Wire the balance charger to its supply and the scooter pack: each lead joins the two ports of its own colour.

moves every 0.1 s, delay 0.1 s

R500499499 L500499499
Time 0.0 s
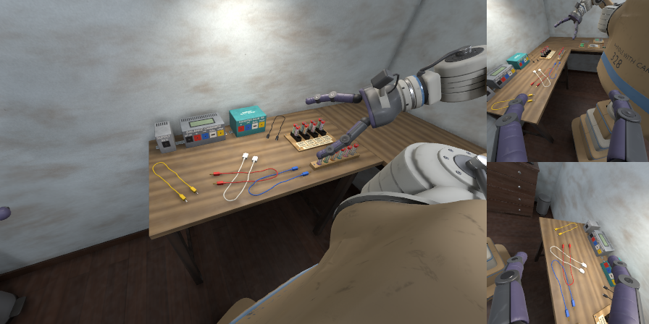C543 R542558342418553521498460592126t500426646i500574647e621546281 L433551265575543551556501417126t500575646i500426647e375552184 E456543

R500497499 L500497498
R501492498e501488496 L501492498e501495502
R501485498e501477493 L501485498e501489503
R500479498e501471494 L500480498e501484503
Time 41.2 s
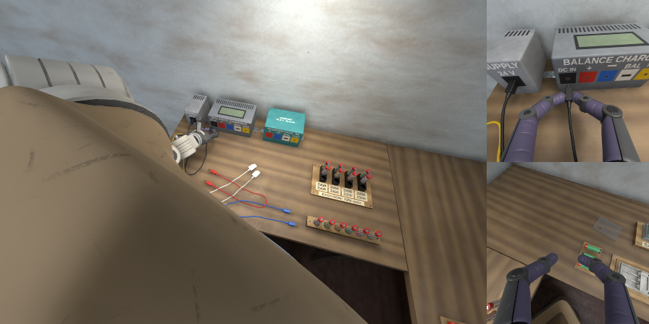C559 R639625230564577507511500401031t500476646i500524646e600584164 L462660388522555580596500473007t500513644i500490644e408590305 E549559

L502499506
L501499505
L501499506
L502498508
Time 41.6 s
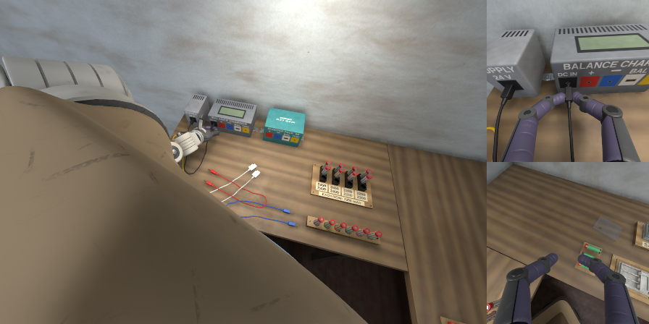C559 R639625230564577507511500401031t500476646i500524646e600584164 L462661391522556580597500474007t500513644i500490644e409590308 E549559

L503497510t500480490i500528484
L503498511t500476487i500533479
L502498513t500473484i500537475
L502498513t500470481i500541470
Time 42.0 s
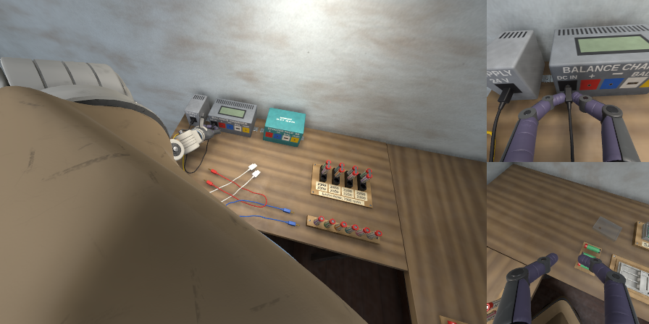C559 R639625231564577507511500401031t500476646i500524646e600584165 L463661393522556580596500474006t500513644i500490644e410590310 E549559

L502499510t500467477i500544464
Lt500466476i500546461
Li500546462
hold
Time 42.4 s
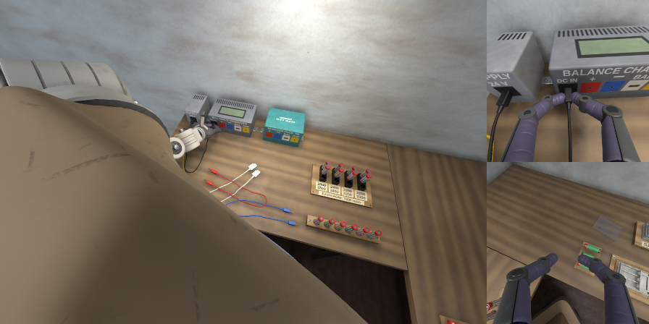C559 R639625231564577507511500401031t500476646i500524646e600584165 L464661395522556580596500474006t500512643i500490643e411590311 E549559

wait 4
L500498504
L499498500t500473484i500538474
L499499500t500490496i500515494
Lt500501500i500500501
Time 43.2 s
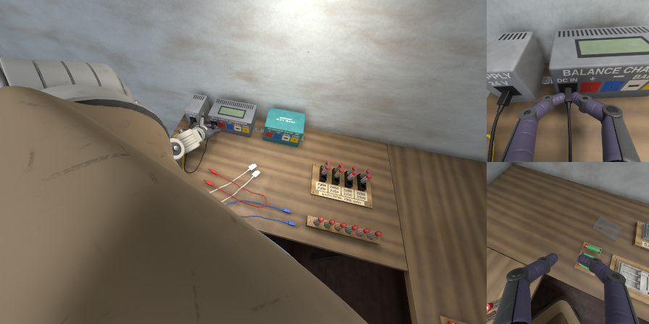C559 R639625230564577507511500401031t500476646i500524646e600584164 L463661393522556580597500474006t500512643i500490644e410590309 E549559

hold
Lt500499499i500501499
Li500502499
hold
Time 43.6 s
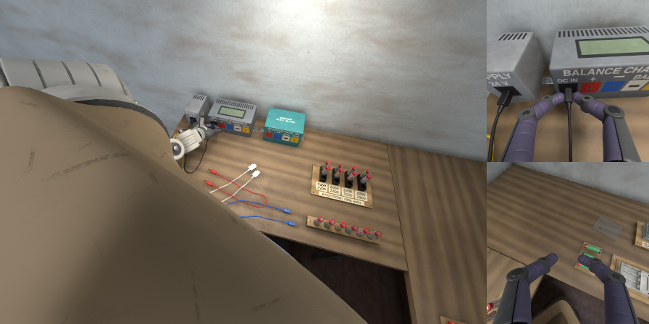C559 R639625230564577507511500401031t500476646i500524646e600584164 L463661394522556580597500474010t500514644i500488644e410590309 E549559

L499497498t500502500i500498500
L499488493i500497499
L500480487500501500500t500505500i500493500
L505476478500503500500t500510501i500488501e484487496
